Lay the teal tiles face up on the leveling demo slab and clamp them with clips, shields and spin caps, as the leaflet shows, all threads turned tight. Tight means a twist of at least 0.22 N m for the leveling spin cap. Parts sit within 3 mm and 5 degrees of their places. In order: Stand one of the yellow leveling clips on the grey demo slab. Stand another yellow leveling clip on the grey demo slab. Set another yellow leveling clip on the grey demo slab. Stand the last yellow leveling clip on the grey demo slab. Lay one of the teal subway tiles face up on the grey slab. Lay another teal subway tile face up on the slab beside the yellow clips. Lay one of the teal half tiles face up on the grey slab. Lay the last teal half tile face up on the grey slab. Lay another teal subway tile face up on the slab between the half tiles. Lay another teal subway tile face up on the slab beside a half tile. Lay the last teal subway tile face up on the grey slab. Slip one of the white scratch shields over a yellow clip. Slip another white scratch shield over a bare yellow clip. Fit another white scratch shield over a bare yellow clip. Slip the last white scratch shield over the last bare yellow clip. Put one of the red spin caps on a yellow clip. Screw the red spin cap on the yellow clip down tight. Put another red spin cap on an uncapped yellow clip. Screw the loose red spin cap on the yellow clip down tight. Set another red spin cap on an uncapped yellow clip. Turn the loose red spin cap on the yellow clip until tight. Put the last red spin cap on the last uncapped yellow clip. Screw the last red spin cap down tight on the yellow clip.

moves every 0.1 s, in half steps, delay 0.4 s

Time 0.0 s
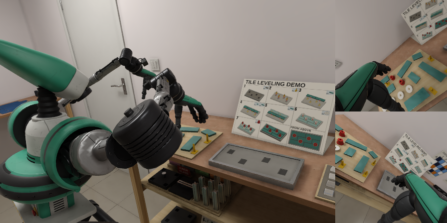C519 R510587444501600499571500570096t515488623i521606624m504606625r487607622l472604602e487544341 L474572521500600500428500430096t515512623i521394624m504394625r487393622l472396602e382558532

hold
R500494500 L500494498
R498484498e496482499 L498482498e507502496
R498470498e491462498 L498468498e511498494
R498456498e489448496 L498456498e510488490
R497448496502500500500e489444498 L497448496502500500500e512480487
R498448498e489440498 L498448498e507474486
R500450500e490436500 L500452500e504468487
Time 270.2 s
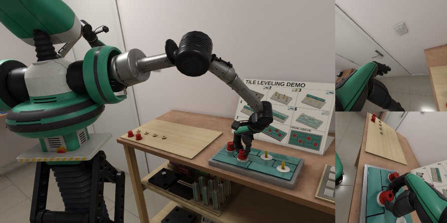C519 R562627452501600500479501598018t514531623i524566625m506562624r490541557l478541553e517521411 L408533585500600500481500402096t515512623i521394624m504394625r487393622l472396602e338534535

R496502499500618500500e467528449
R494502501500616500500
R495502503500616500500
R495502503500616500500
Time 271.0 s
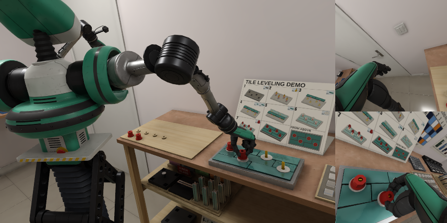C519 R561628451500600500599500513018t514530623i524565625m506562624r490542556l478542551e505521392 L407533585501600500481500402096t515512623i521394624m504394625r487393622l472396602e338534535

R499504506498616502500e544534577
R501504504498616500500t505518494r499501500
R501504504498610500500t504514496i498491498m500495498
R501502504500576502500t501505499i499497499m500498499r500501500
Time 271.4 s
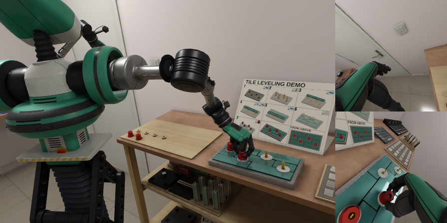C519 R560628451500600500576500436018t514530623i524566625m506562624r490542556l478542551e513530401 L407533585501600500481500402096t515512623i521394624m504394625r487393622l472396602e338534535

R502502502500536502500t499500500i500501500m500501500r501499500
R502500500500508500500t499499500i500501500m500501500
R502498498500496500500t500498500i500502500m500502500
Rt500498500i500502500m500503500
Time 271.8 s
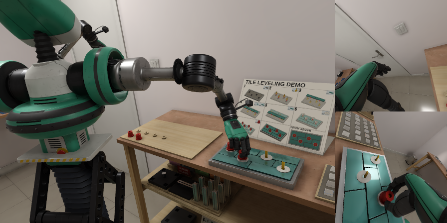C519 R560628452500600499509499400019t515530624i524566625m506562624r490543556l478542551e520536415 L407533585501600500481500402096t515512623i521394624m504394625r487393622l472396602e339535535

Rt501495500i500505500m500507500r500500501l500499501
Rt501494500i500504500m500507501r500498503
Rt501496500i500502500r499499506l501498505
R500500500500490500500r499499504l500499503
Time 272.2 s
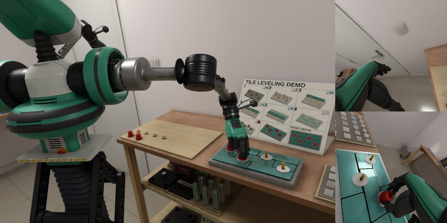C519 R560628452500600499503499400023t514528624i524568625m506564624r491542556l478542551e521536418 L407533585500600500481500402096t515512623i521394624m504394625r487393622l472396602e339535535

R502498500500450500500m500501500r500500503l501499506
R502498498500406500500r500500502e478492441
R502498498500382498500r500500502l501499504
R502498498502376498500r500500502l500500502
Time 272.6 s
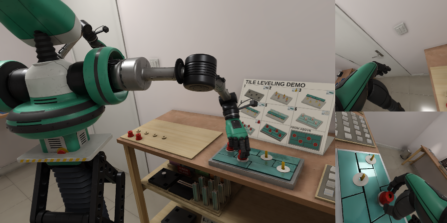C519 R560628452500600499504499400034t515522624i524572625m506571625r490540560l478540554e521536418 L408533585500600500481500402096t515512623i521394624m504394625r487393622l472396602e339535535

R502498498500374500500r500500502e454464424
R502498500500374500500r500500502l500500501
R500500502502376498500r500500502
R500500500502376498500
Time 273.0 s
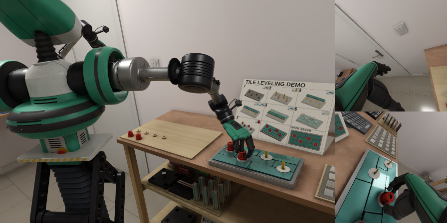C519 R561628452500600499563499422034t515522624i524571625m506572625r490540563l479539559e517534408 L408533585500600500481500402096t515512623i521394624m504394625r487393622l472396602e339535535

R500498500502374500500
R502498500500374500500
R504498501502374500500
R502498502502376500500
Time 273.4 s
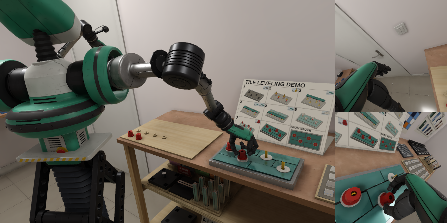C519 R561628452500600499600499499034t515522624i524571625m506572625r490540566l479539560e508526395 L408533585500600500481500402096t515512623i521394624m504394625r487393622l472396602e338534535

R502498502502376500500
R500500502500374502500
R500500502500374502500
R498500502500376502500
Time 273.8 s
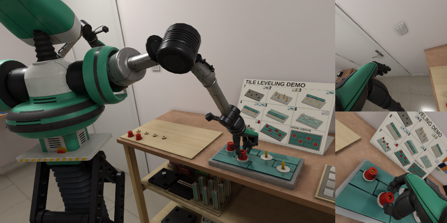C519 R562627452502600499565500576034t515522624i524571625m506572625r490540566l479539560e507515397 L407533585501600500481500402096t515512623i521394624m504394625r487393622l472396602e338534535

R498500502500376500500
R498500502498376500500
R498500502498376500500
R498500502498376500500
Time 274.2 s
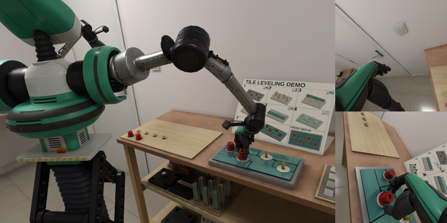C519 R562627452502600500482500598034t515522624i524571625m506572625r490540566l479539560e515517408 L408533585500600500481500402096t515512623i521394624m504394625r487393622l472396602e338534535

R498500502498376500500
R496500501496376501500
R496500501496374501500
R498500500498374500500t500501500i500498500m500497500
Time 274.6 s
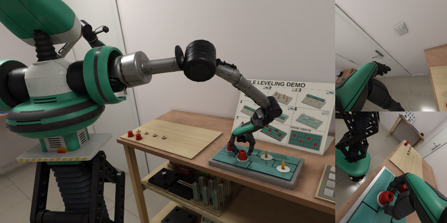C519 R562627453502600501413501550034t515522624i524571625m506572625r490540566l479539560e522527421 L408533585500600500481500402096t515512623i521394624m504394625r487393622l472396602e338534535

R498498500498376500500t500504500i500496500m500495500
R498498500498384498500
R500498502500420498500i500496500m500495500
R500500502500462500500t500503500i500496500m500495500
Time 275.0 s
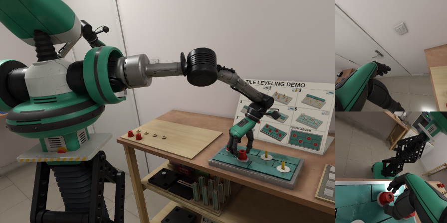C519 R561627453500600500406501465034t515522624i524571625m506572625r490540566l479539560e524534430 L408533585500600500481500402096t515512623i521394624m504394625r487393622l472396602e338534535

R500500500500492500500i500496500
R500502500500512500500t500503500i500501500
R502502502500554500500i499498499
R503502504500594500500t501511498i499494499m500495498r500500498l500500498
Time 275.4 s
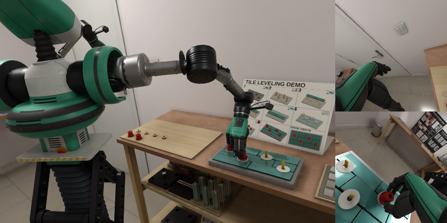C519 R561627452500600500448500414026t515526624i524567625m506566625r490540566l479539560e524531429 L407533585500600500481500402096t515512623i521394624m504394625r487393622l472396602e338534535

R505502503500616500500t502517495i498489497m499491496r500500497l501500497
R504500501500622500500t503518494m499490496
R504500499502624500500t504519494i498488497m499489496r500500497l501501497
R504500497502624500500r500500497e496484468 Le502500500
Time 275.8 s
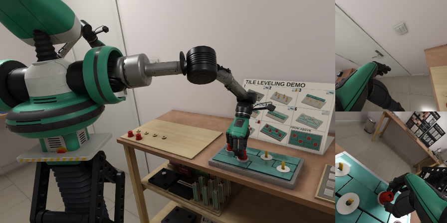C519 R561627453500600500431500428022t515528624i524566625m506564625r490540566l479539560e524532429 L407533585501600500481500402096t515512623i521394624m504394625r487393622l472396602e338534535

R504500497502622500500l500500498
R504500499502622500500r500500497l500500498
R503500495502624500500t503517495m500492497l500500498
R501500496502624500500t502516495i499490497m500493497r500501497l500501498e471446426
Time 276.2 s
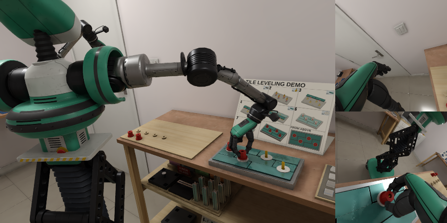C519 R562627453501600499400501504019t514530624i524565625m506562625r490540562l479540556e524534430 L408533585501600500481500402096t515512623i521394624m504394625r487393622l472396602e338534535

R501500496502624500500t502515495m500494497l500501498
R499500496502624500500t502513496i499491497l500501498
R497500495502624500500i498492498m500495498r499501498
R497500496502622500500l500501499
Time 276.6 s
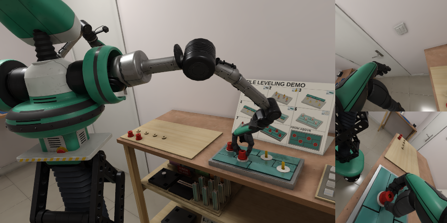C519 R562628452501600499438501578018t515529624i524565625m506561625r491540559l479540554e522526420 L407533585501600500481500402096t515512623i521394624m504394625r487393622l472396602e338534535

R497500496502622500500t503516496i498492498m500494498r499501499
R495500497500622500500r500502499
R494502499500622500500e455550427
R492502500500622500500t503514496
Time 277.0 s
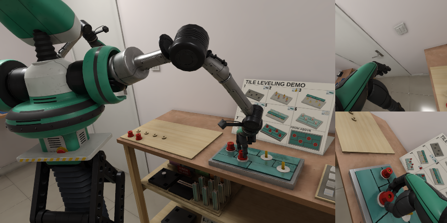C519 R562628452501600500519500598019t514529624i524564625m506561625r490541557l478541552e514516407 L407533585500600500481500402096t515512623i521394624m504394625r487393622l472396602e338534535

R494502501500622500500t503513497m500495498
R495504503498622500500t503512497i499492498
R495504505498622500500t503511497
R495504507498622500500i499493498m500496498
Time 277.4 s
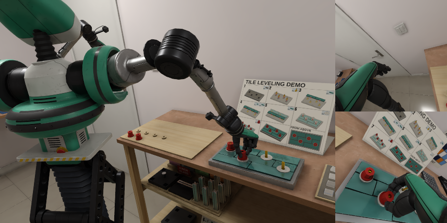C519 R561628451501600500587500550019t514529624i524564626m506561625r490543556l478542551e505518394 L407533585501600500481500402096t515512623i521394624m504394625r487393622l472396602e338534535

R497504507498622500500t503510497i498493498
R497504507498622502500e551536584
R499504506498622502500t503512497i498492498
R501502506498614502500t502510498i499493498
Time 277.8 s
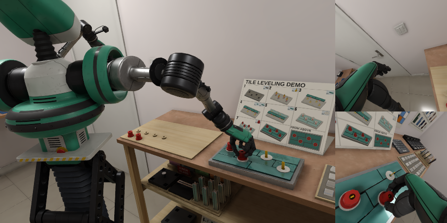C519 R560629451500600500594500467019t514529624i525564626m506561625r490543556l478542551e507531393 L407533585501600500481500402096t515512623i521394624m504394625r487393622l472396602e338534535

R501502504498578500500t500503500i500498500m500499500
R502500502500538500500t500499500i500501500m500501500e515490532
R502500500500508500500t500499500m500501500
R502498502500496500500t501498500i500502500m500502500
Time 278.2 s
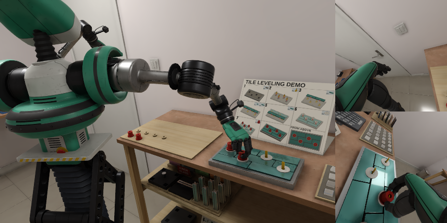C519 R560629452500600500537500407019t515529624i524565626m506561625r490543556l478542551e517538408 L407533585501600500481500402096t515512623i521394624m504394625r487393622l472396602e338535535

R500498502500494500500t501498500i500503500m500503500
Rt501494500i500506500m500508500r500499501l500499501
Rt500496500m500508500r500499502l500500503
Rt500497500r500498506l500499504
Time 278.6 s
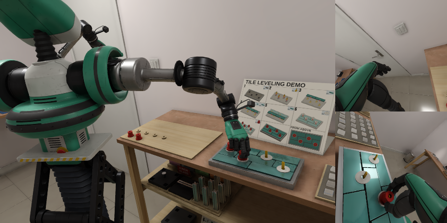C519 R560629452500600499513499401022t514527624i524566626m506563625r490543556l478542551e520537416 L407533585500600500481500402096t515512623i521394624m504394625r487393622l472396602e338535535

R502498500500492500500r500499504l501497504
R504498497500454500500r500497504l501498505
R503498495500412500500r500499505e474494440
R501498494500388500500
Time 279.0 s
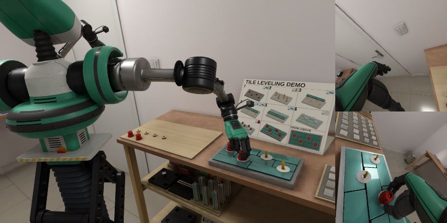C519 R560628452500600499514499401034t515523624i524572626m506571625r490542557l478542553e520537416 L408533585500600500481500402096t515512623i521394624m504394625r487393622l472396602e339535535

R499498496502382500500l500500502
R500498498502382500500r500500502e453466426
R502498500502382500500r500500501
R502498502502380498500
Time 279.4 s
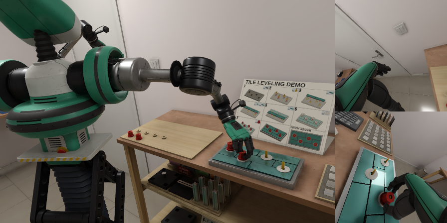C519 R561628452499600499552499415035t515522624i524572626m506572625r490540564l479539558e518536410 L408533585500600500481500402096t515512623i521394624m504394625r487393622l472396602e339535535

R502500500502380498500
R502500500502380500500
R502498500502382500500
R504496501502382498500
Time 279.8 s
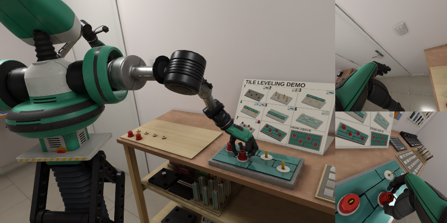C519 R561628451499600499598501480035t515522624i524572626m506572625r490540566l478539560e509530396 L407533585501600500481500402096t515512623i521394624m504394625r487393622l472396602e338534535

R505498503502382500500
R503500504502380502500
R498500502500380502500
R498500502500382500500
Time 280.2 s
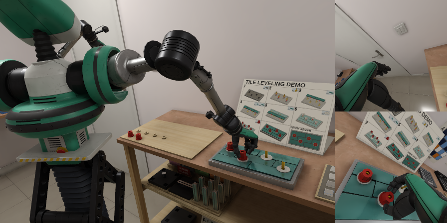C519 R562628451501600499580500559035t515522624i524572626m506572625r490540566l478539560e505519393 L407533585501600500481500402096t515512623i521394624m504394625r487393622l472396602e338534535

R498500502500382500500
R498500502500382502500
R498500502500382502500
R498500502498382502500
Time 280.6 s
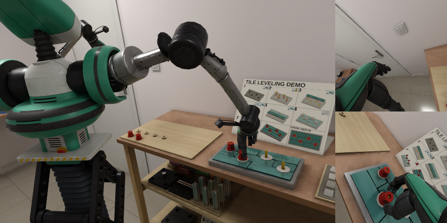C519 R562628452502600499510501600035t515522624i524572626m506572625r490540566l478539560e513514406 L408533585500600500481500402096t515512623i521394624m504394625r487393622l472396602e338534535

R498500500498382500500
R498500500498382500500
R498500500498382500500
R498500500498382500500
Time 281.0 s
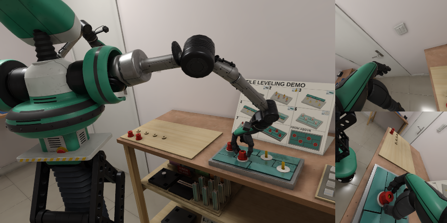C519 R562627452502600501433500574035t515522624i524572626m506572625r490540566l478539560e521523418 L408533585500600500481500402096t515512623i521394624m504394625r487393622l472396602e338534535

R498500500498382500500
R498500500498382500500
R496500501500382500500t500502500i500496499m500498500
R498498500500382498500t500504500i500494499m500496500
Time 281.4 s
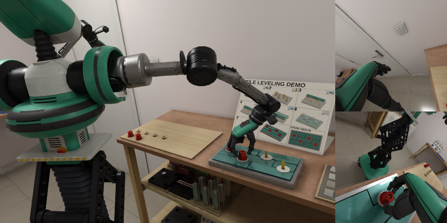C519 R562627452501600501400501501035t515522624i524572626m506572625r490540566l478539560e524533428 L408533585500600500481500402096t515512623i521394624m504394625r487393622l472396602e338534535

R498498500500388498500i500494500m500496500e495482476 Le500498500
R500498500498424498500t500504500m500496500
R500500502500464500500t500503500i500496500m500496500
R500502500500492500500t500503500m500496500
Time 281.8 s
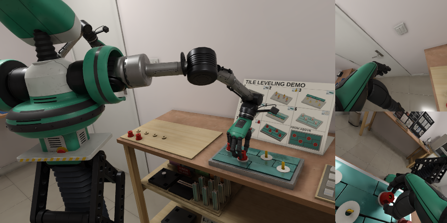C519 R561628452500600500431500427033t515523624i524571625m506571625r490540566l478539560e524533430 L408533585500600500481500402096t515512623i521394624m504394625r487393622l472396602e338534535

R500502500500512500500t501500500i499499500m500501500
R500502502498546500500t501507498i499495499m500498499r500500499l501500499
R501502504500582500500t502515496i498492498m500495498r500500497l501500497
R503502504500600500500t502520494i498489497m500491497
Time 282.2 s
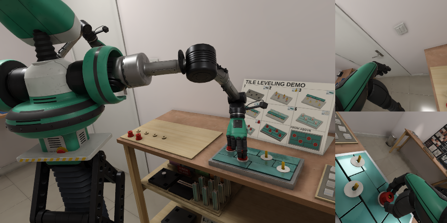C519 R561627452500600500471500404024t515527624i524566626m506566625r490540566l478539560e524530427 L407533585500600500481500402096t515512623i521394624m504394625r487393622l472396602e338534535

R502502502500604500500r500500497
R502500502500604502500t503518494i498487496m500492497r500500497l501500497
R504500499502604500500
R504500499502602500500r500500497
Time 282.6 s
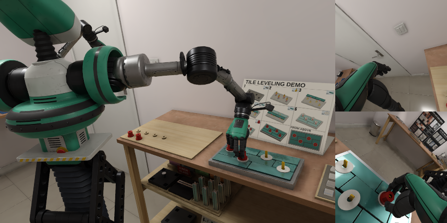C519 R561628452500600500437500423020t514530623i524565626m506564624r490540564l479539558e524533429 L407533585501600500481500402096t515512623i521394624m504394625r487393622l472396602e338534535

R502500500502602500500t504518495r500500497l500500498
R502502500502602500500
R502500500502598500500t503513496i499490497m500494498e493470456
R502500500502568500500t501505499i500497500m500498500r500500501l500500501
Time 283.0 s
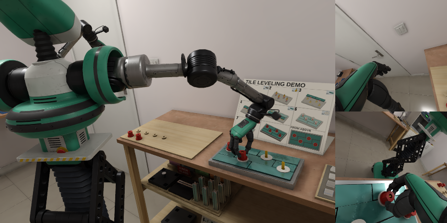C519 R562628453500600499401500485019t513530623i524565625m506564624r490540561l479539555e524535431 L408533585501600500481500402096t515512623i521394624m504394625r487393622l472396602e338534535

R500500500502532500500t499500500i500501500m500501500
R500498500500504500500t499499500i499501500m500501500
R500498502500494500500t500498500i499502500m500502500
Rt500498500i499502500m500502500
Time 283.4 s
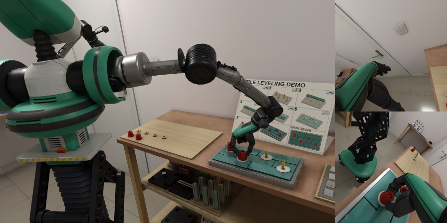C519 R562628452501600500414501552019t514530624i524565625m506563624r491539559l479539553e523530425 L407533585501600500481500402096t515512623i521394624m504394625r487393622l472396602e338534535

Rt501495500i500505500m500505500r500500501l501500501
R498498498t501495500m500505500r500500503l500500502
Rr500501504l500500504
Rm500502500
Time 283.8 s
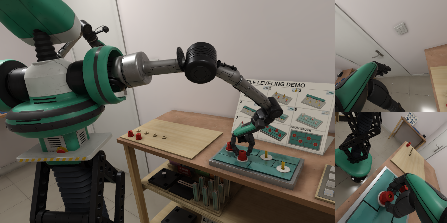C519 R562628453501600500417501556024t513528624i524568626m507565625r491539560l479539554e523529423 L408533585500600500481500402096t515512623i521394624m504394625r487393622l472396602e338534535

R500500500500494500500r499501503
R498500500500460500500t501499501m500501501l500500502
R496502501500422500500
R496502501500402500500r500500501
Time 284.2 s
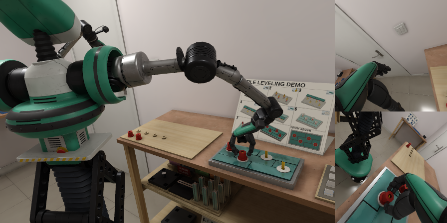C519 R562628452501600500417501555033t514523624i524572626m507571625r491540563l479539557e523529423 L407533585500600500481500402096t515512623i521394624m504394625r487393622l472396602e338534535

R498502500500396500500
R498500500500396500500
R496500501498396500500
R498500500498396498500
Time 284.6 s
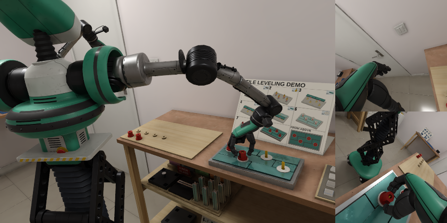C519 R561628452501600500403501523035t515522625i524572626m507572626r490540565l478539559e523531426 L407533585500600500481500402096t515512623i521394624m504394625r487393622l472396602e338534535

R498500498498396498500t500504500i500495500m500496500
R500500498500396500500t500506500i500493500m500494500
R498500500500402500500t500506500i500493500m500494500
R498500500500432500500t500506500i500494500m500494500
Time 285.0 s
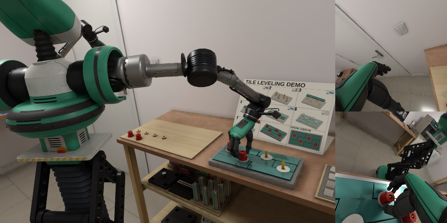C519 R561628452500600500412500453035t515522625i524572626m507572626r490540566l478539560e524534431 L408533585500600500481500402096t515512623i521394624m504394625r487393622l472396602e338534535

R498502500500468498500t501510497i499494498m500495498r500500499l501500499
R500502500500494498500t502522493i498488496m499491496r500500497l501500497
R500502500498512500500t502527490i498486495m499490495
R502502502498552500500t501523492i498487496m499492496r500500497
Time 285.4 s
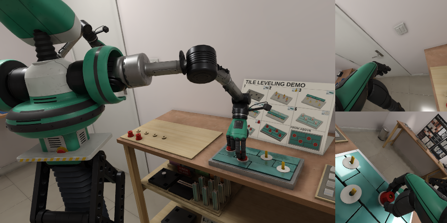C519 R561628452500600500463500407024t515527625i524566626m507566626r490540566l478539560e524531428 L408533585500600500481500402096t515512623i521394624m504394625r487393622l472396602e338534535

R502502502500590500500i498486496m500492497r500500497l501500498
R502502502502610500500t503521493l501500498
R502502502502614502500t505519494i498487496m500492497r500500497l500500498
R502502502500614502500t505518494i498488496m500493497r500500497l500500498
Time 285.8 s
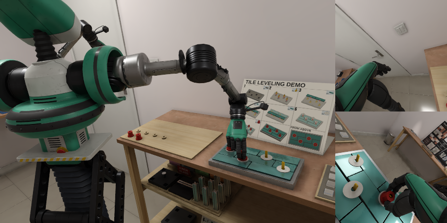C519 R561629452500600499463499407019t515530624i524565626m506562624r490540563l479539557e524531428 L407533585500600500481500402096t515512623i521394624m504394625r487393622l472396602e338534535

R504502501500614500500t505517495i498489497m500494498l500500498
R504502499500614500500t505515495i498490497r500501497l500501498
R504502497502614500500t505515496l500501498
R504502497502614500500m500495498e491462453
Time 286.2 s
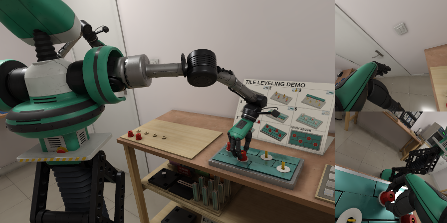C519 R561629452500600500409500458019t513530624i524565626m506563624r490540560l479539555e524535432 L407533585501600500481500402096t515512623i521394624m504394625r487393622l472396602e338534535

R504500497502614500500r500501499l500501499
R502502498502616500500
R501502496500616500500t503512497i498491497m499497499r499501499l500501499e473444434
R499500496500614500500t503514496i498490497m499496499r499501499
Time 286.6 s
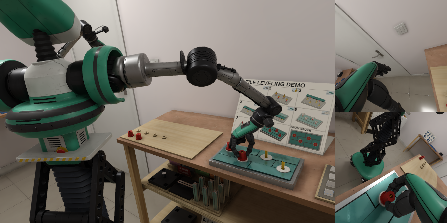C519 R562629453500600500407501536019t514530624i524565626m506563624r490541557l479540552e524533429 L407533585501600500481500402096t515512623i521394624m504394625r487393622l472396602e338534535

R499502496502614498500t504515496i498489497r499502499
R499502496502614498500t504516495m500495499
R499502496502614500500r500501500
R500502498500614500500
